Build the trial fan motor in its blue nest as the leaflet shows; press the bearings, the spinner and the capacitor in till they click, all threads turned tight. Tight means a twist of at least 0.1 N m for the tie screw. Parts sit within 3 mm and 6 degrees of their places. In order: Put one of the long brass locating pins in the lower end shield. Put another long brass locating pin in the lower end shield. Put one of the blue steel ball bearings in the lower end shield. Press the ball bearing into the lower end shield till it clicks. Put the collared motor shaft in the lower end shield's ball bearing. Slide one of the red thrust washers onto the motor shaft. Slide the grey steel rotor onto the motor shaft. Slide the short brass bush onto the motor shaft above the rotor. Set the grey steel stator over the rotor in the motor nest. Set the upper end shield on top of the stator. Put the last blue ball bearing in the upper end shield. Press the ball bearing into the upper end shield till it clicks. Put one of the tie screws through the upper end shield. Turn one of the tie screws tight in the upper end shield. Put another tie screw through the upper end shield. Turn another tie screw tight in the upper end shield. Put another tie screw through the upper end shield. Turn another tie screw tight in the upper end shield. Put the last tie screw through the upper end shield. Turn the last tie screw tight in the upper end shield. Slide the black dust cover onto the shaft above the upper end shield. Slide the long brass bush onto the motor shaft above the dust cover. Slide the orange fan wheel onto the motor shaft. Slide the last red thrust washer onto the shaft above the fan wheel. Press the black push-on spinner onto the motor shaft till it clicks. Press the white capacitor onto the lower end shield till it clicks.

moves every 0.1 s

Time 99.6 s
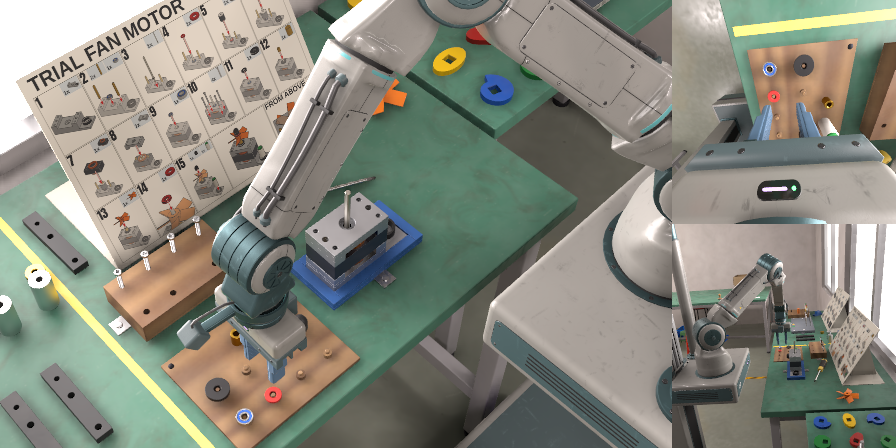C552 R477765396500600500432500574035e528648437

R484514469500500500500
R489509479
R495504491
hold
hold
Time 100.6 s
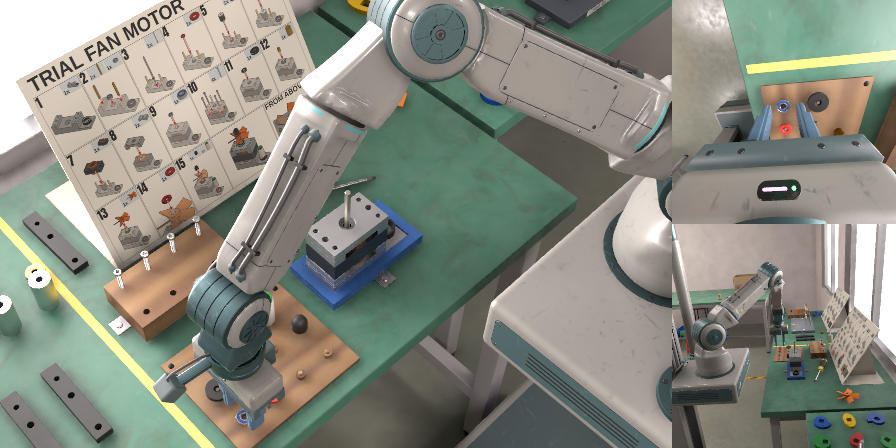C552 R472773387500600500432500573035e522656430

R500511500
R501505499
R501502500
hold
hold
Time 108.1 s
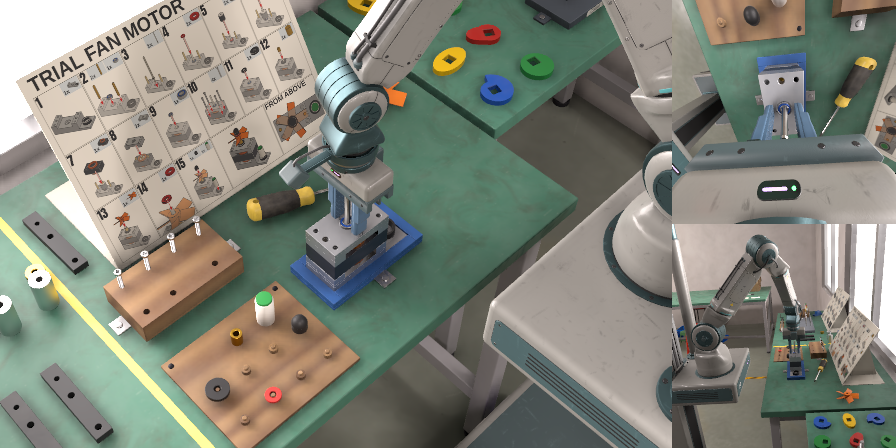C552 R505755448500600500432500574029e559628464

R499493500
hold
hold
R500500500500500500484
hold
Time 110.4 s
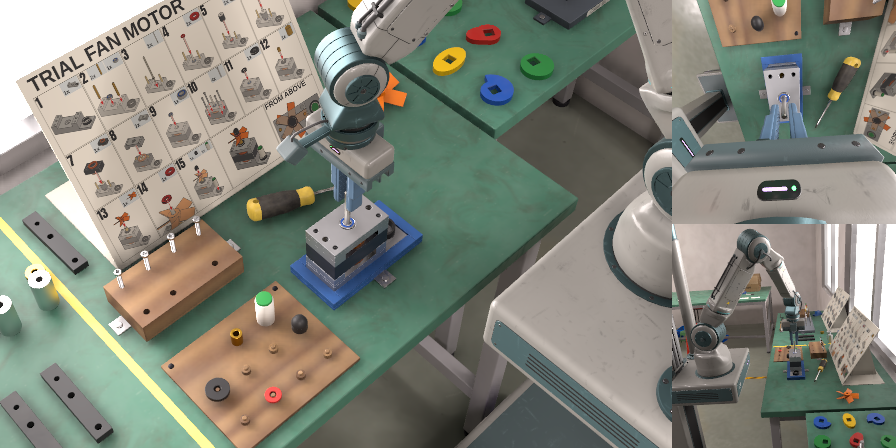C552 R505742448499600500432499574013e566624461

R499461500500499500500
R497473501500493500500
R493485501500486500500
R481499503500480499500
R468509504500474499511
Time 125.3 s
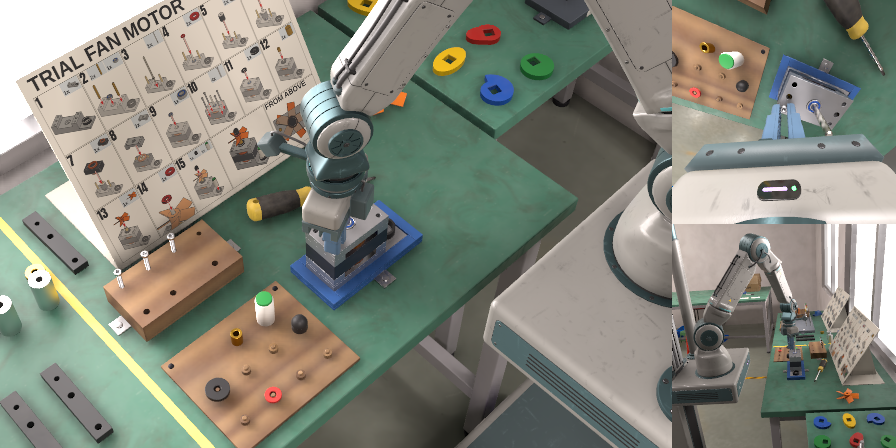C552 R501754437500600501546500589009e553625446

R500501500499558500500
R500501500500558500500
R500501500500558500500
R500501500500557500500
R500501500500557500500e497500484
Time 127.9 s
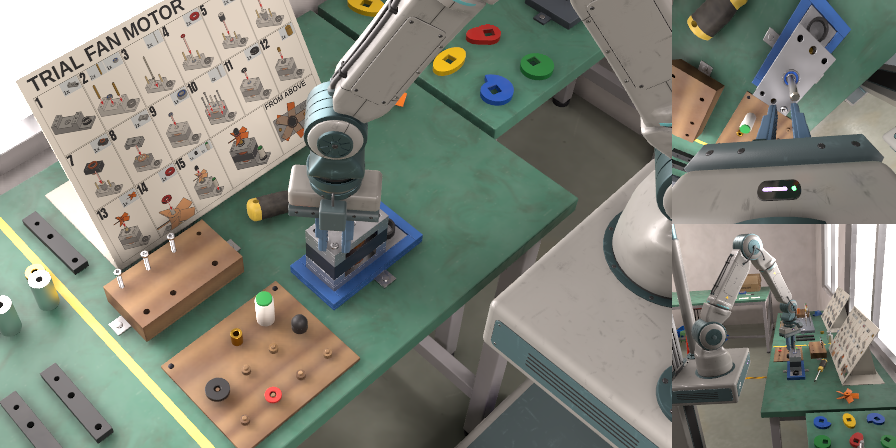C552 R500754437499600500600501500019e552624435

R500500500501444500500
R500500500501444500500e502502521
R501500500500445500500
R500500501500445500500
R500499500500444500500
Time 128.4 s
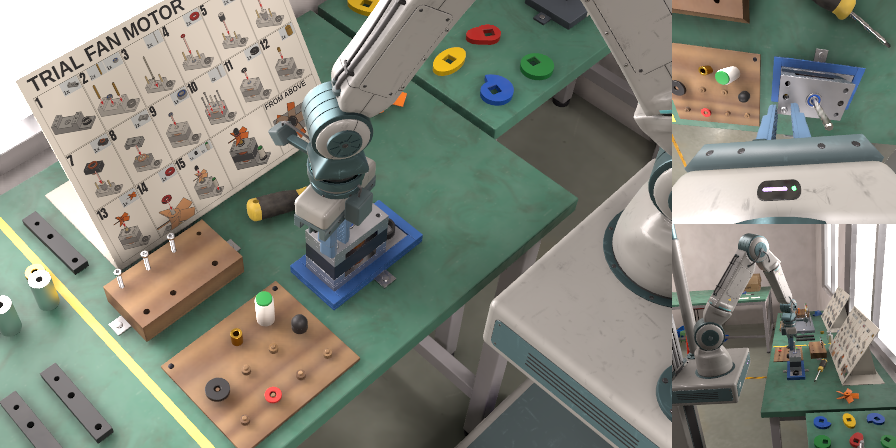C552 R500754437499600500549500587019e553625445

R500499500500444500500
R500500501500445500500
R500500500501445500500
R500500500501445500500
R501500500500444500500
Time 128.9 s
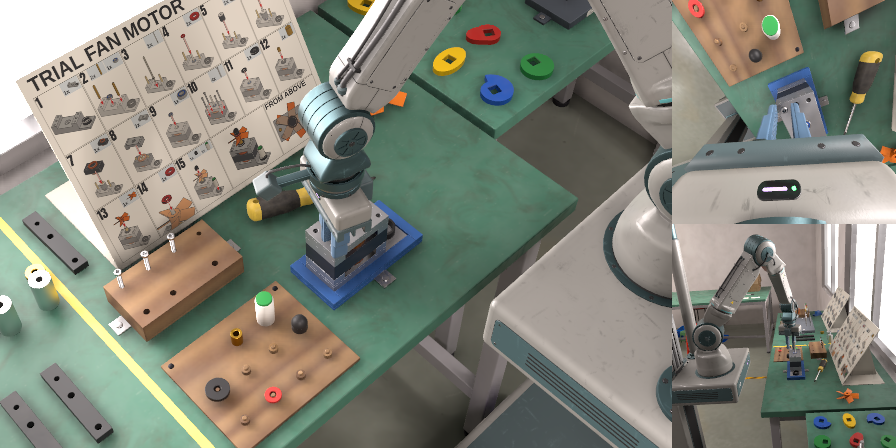C552 R500754437499600501449499586019e554628456

R500500501500444500500
R500500500501445500500e502511524
R500500499501445500500
R500500500500444500500
R500500501500444500500
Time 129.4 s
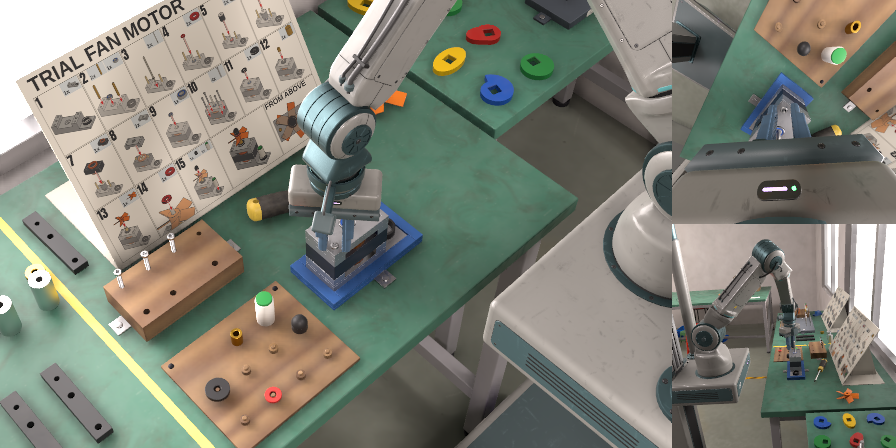C552 R500754437499600500400499497019e555634468

R500500501500445500500
R500500500500445500500
R500500500500452500481
R500500500500492500500
R500500500500535500500e499491488
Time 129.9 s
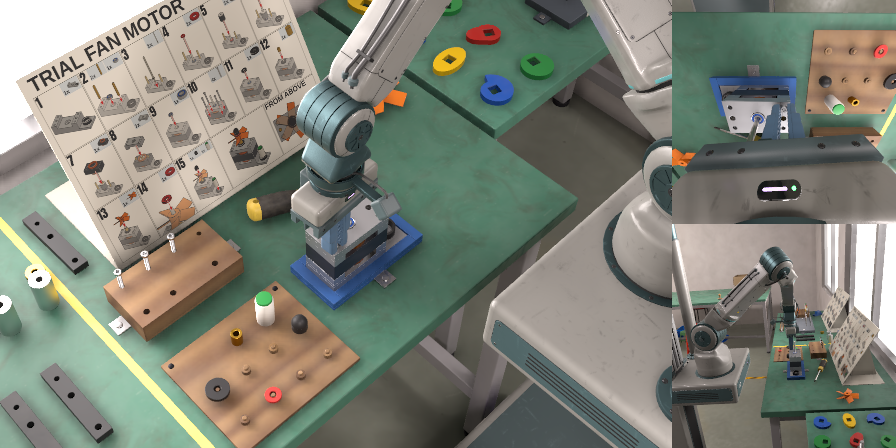C552 R500754437500600500429500430009e556640477

R500500500500555500500
R500501500500558500500
R500501500500558500500
R500501500500558500500
R500501499500558500500
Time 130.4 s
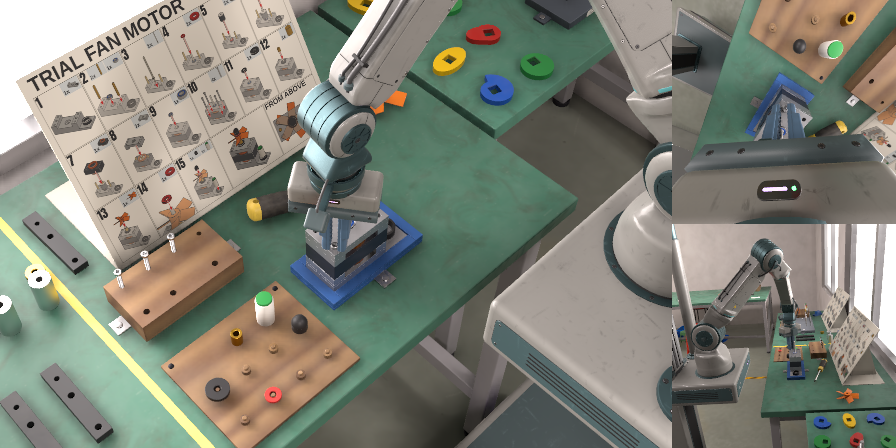C552 R501754437499600500404499528009e555632464

R500501499500558500500
R500501499499558500500e498492481
R500501500499558500500
R500501500499558500500
R500501500500558500500
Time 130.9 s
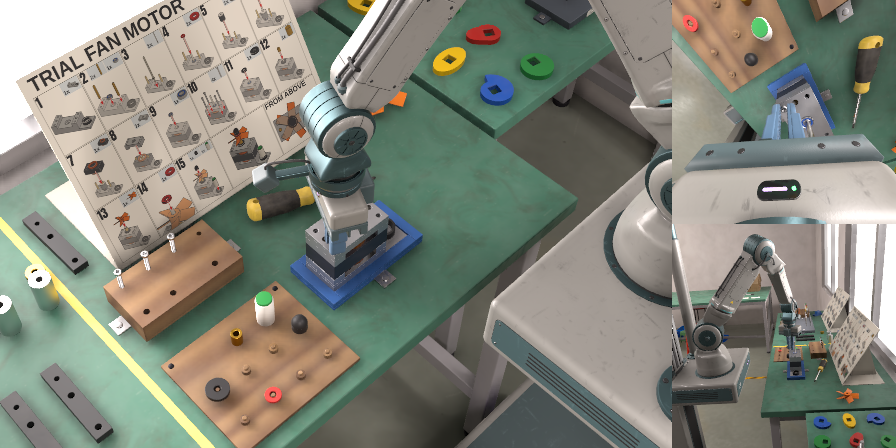C552 R501754437499600500481500598009e554627453

R500501500500558500500
R500501500500558500500
R500501500500557500500
R500501500499557500500
R500501500499558500500
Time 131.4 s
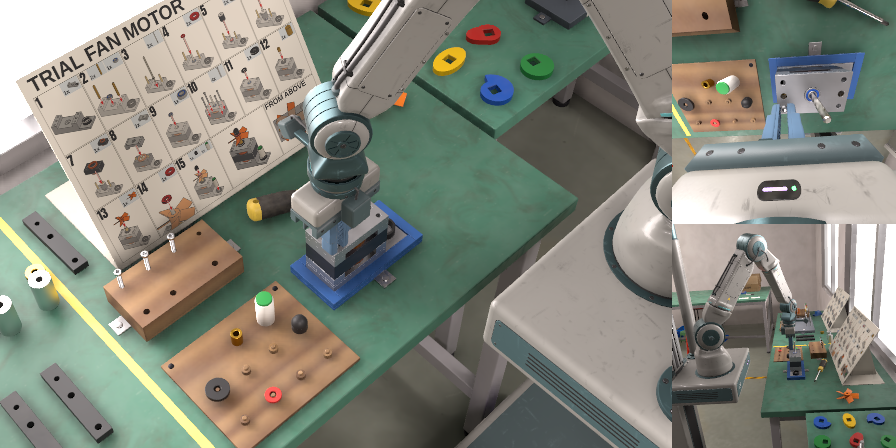C552 R500754437499600500578501562009e553624441

R500501500500558500500e497499484
R500502500500558499500
R500502500499558500500
R500502500500557500500
R501502500500557500500
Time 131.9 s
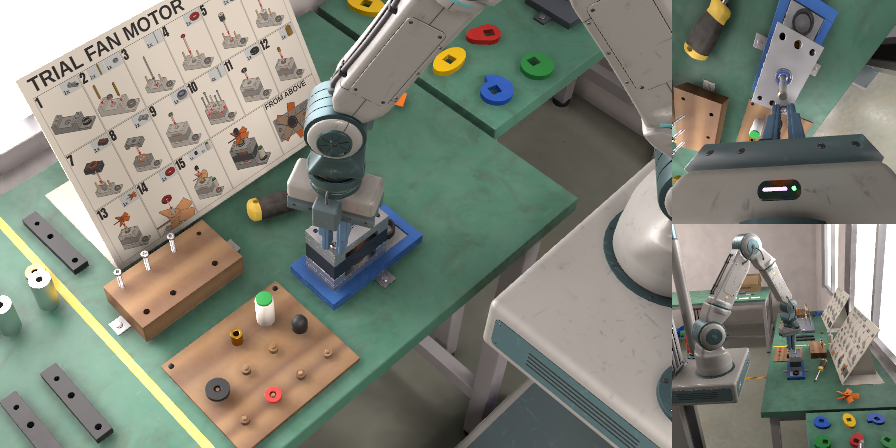C552 R500754437499600500595501468009e551624431

R501502500500558499500
R501502500500558499500
R501502500500558500500
R501502500500554500500
R501502500500533500500
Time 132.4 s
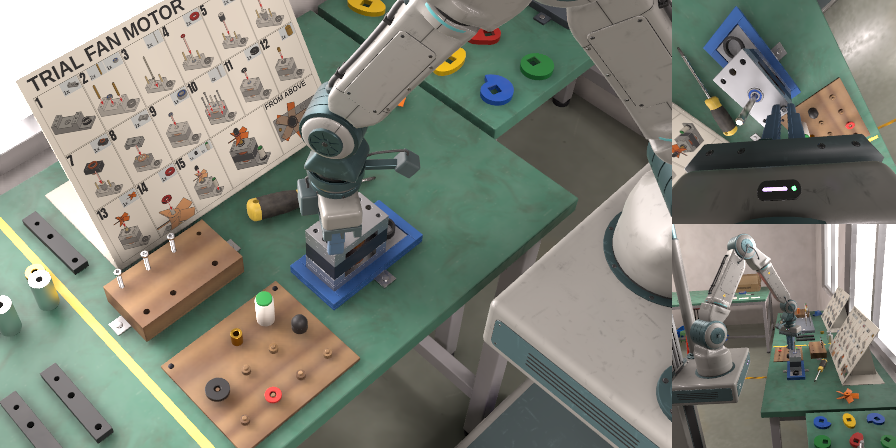C552 R500754437499600500507500400009e550624421

R501502500500511499500
hold
hold
R500500500500500500500
hold
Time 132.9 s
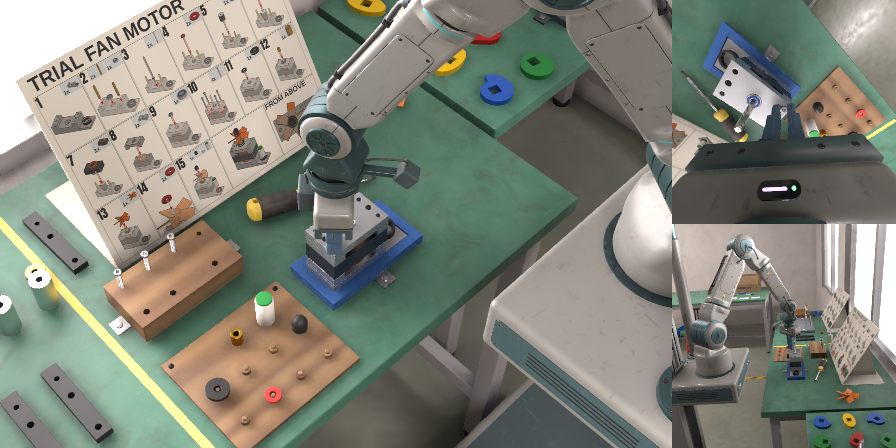C552 R500754437499600501496500400009e550625419

hold
hold
R501501500500475500510
R501501500500451500500
R501501500500443500500
R500500500500443500500
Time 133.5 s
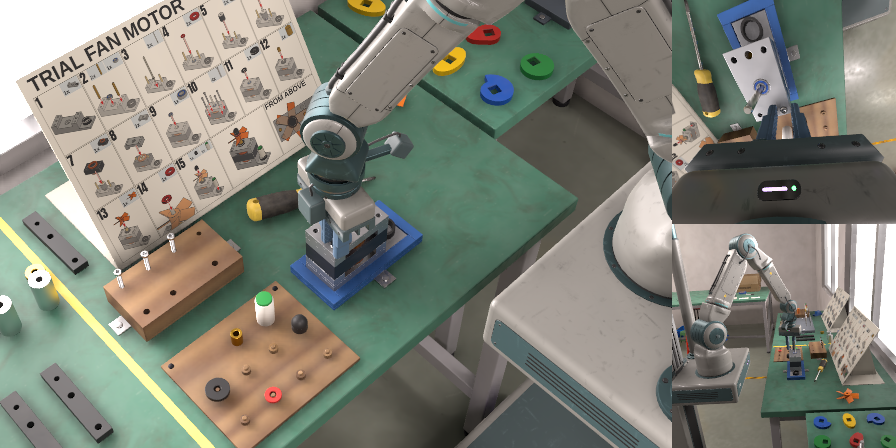C552 R501755437499600500560501420019e550624425

R500500500500443500500
R500500500500443500500
R500500500500443500500
R500500500500443500500
R500500500500443500500
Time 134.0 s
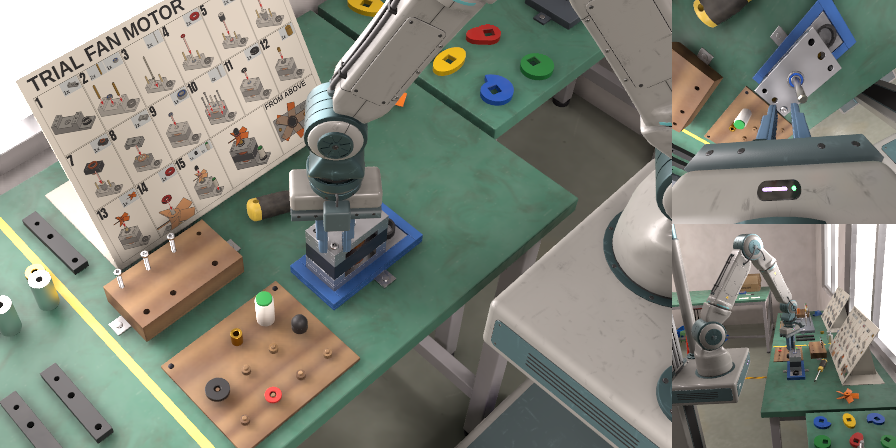C552 R500755437499600500599501515019e551624434

R500499500500443500500e503502522
R500499500500443500500
R500500501500443500500
R500500500500443500500
R500500500500443500500
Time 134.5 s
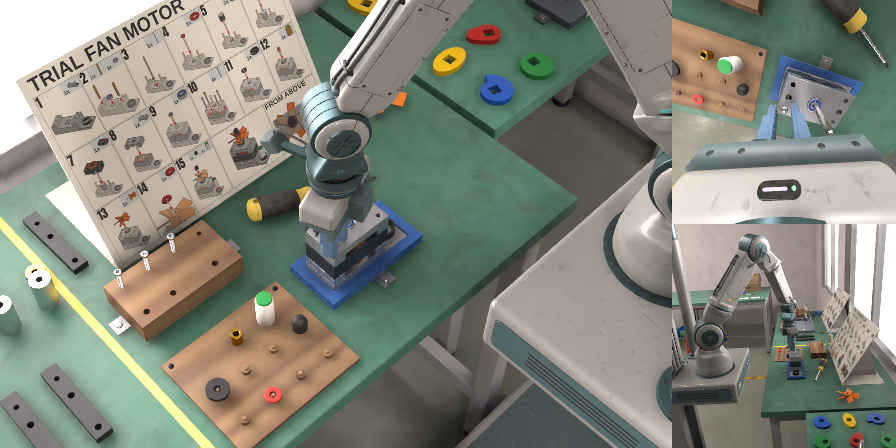C552 R500754437500600500533500594019e553625445

R500500500500443500500
R500500500500443500500
R500500500501443500500
R500500501501443501500e502507524
R501500500500443500500
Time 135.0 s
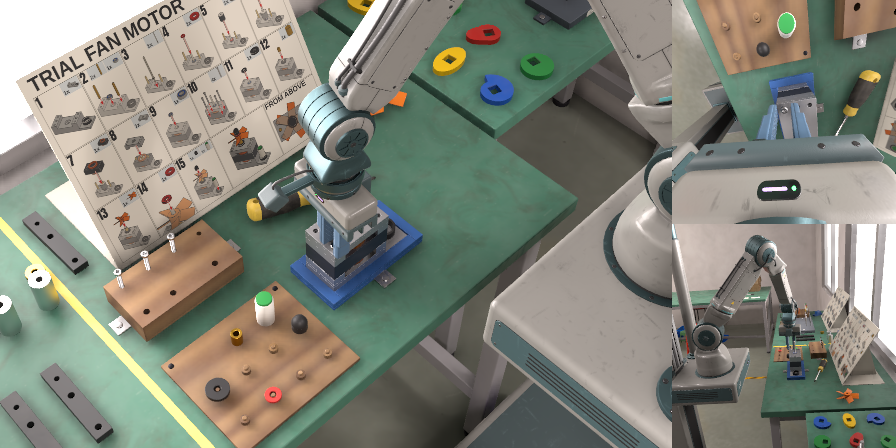C552 R500754437499600501432499573019e554628456

R500500501500443500500
R500500500500443500500
R500500499500443500500
R500500500500443500500
R500500501501443500500
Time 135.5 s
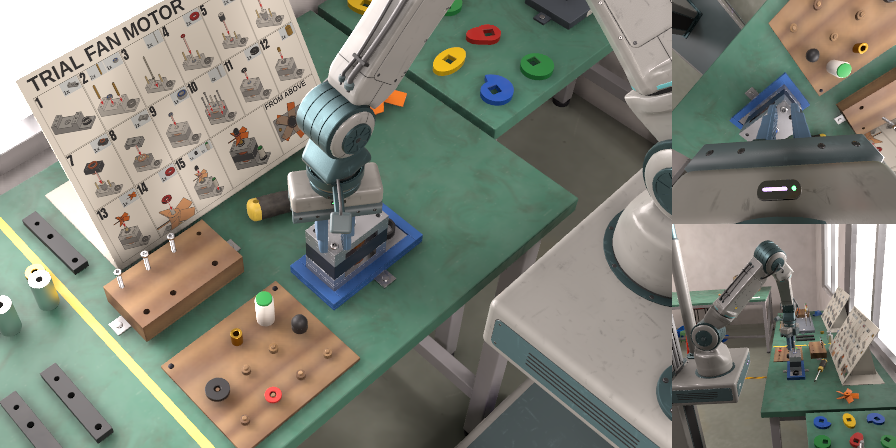C552 R500755437500600500403500474019e555634469

R500500500501443500500
R500500500500451500481
R500500501500491500500e502504506
R500500500500534501500
R500500500500555500500
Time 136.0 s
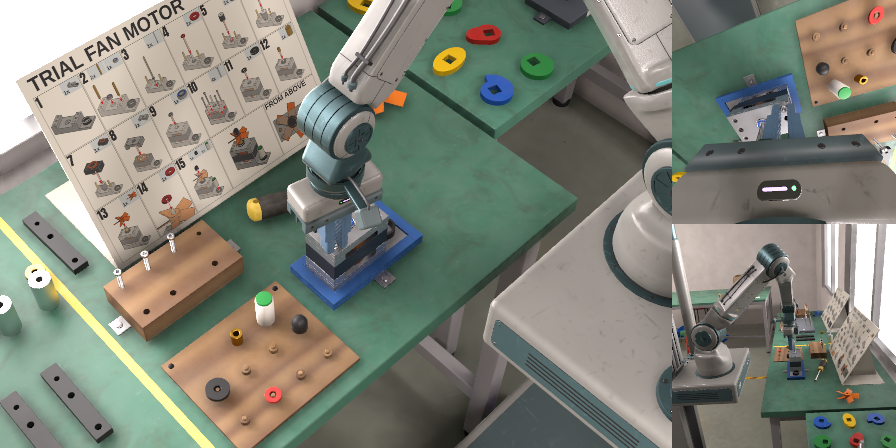C552 R500755437499600501409500459009e555637473

R501500499499559500500
R500500499499559500500
R500500499500558500500
R500500499500558500500
R500501499499558500500e498491480
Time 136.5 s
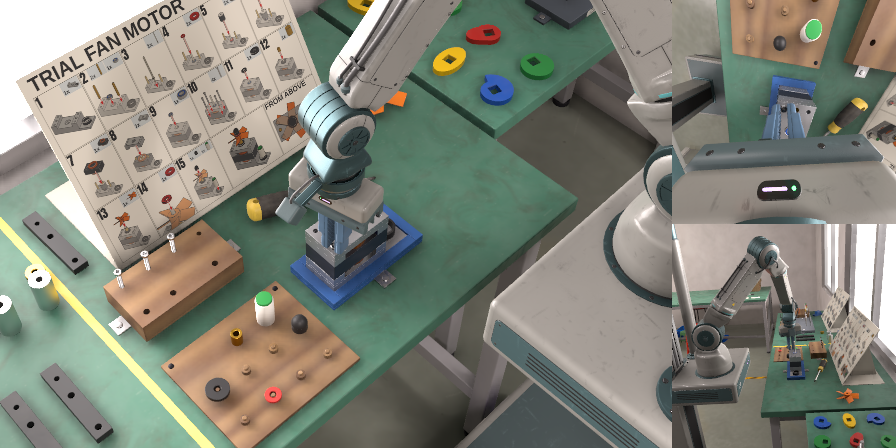C552 R501755437499600501416499554009e554630460

R500501499499558500500
R500501500499558500500
R500501500500558500500
R500501500500558500500
R499501500500558500500
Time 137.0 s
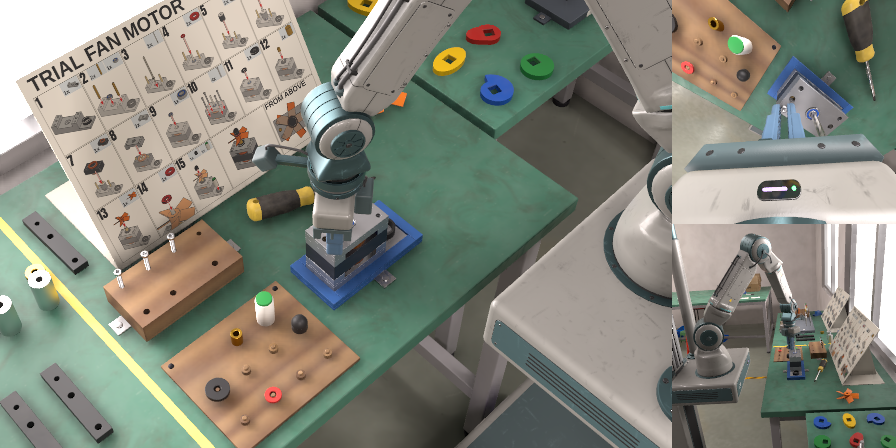C552 R501754437499600500521500598009e553626448

R500501500499557500500
R500501500499557500500e497498484
R500501500500558500500
R500501500500558500500
R500501500500558500500
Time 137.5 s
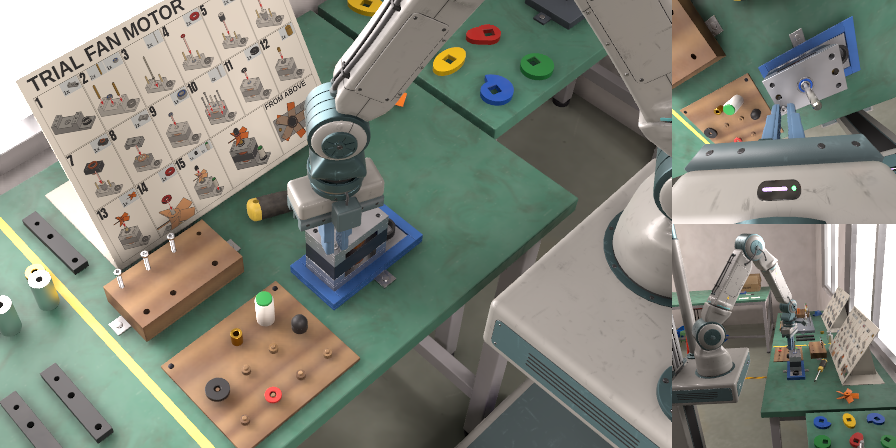C552 R500754437499600500596501527009e552624438

R500501500499558500500
R500501500499558500500
R501501500500557499500
R501501500500557499500
R501502500500558500500e497502485
